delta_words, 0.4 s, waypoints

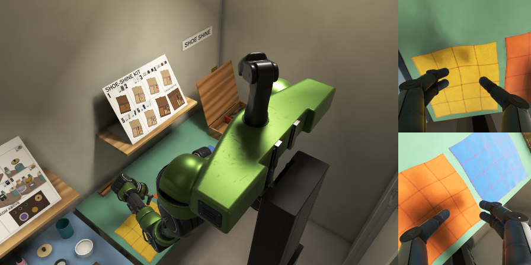R -10 1297 1126, 16 91 37, 90 -29 33, 54, tips 0 -36 145, 12 35 147, -12 35 147. L -277 1306 945, -2 100 2, 81 0 59, 55, tips 0 36 145, 12 -36 146, -12 -36 146. Base. Camera 2240, 0 66 75, 100 0 0

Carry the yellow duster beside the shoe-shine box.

R left 93 down 21 near 103 tipnear 9 ccw 12 tipleft 4 close 3t500502500i500498500m500498500 L left 18 down 13 tipnear 1 ccw 6 tipright 1 open 1t500500500i500501500m500501501 B500500500
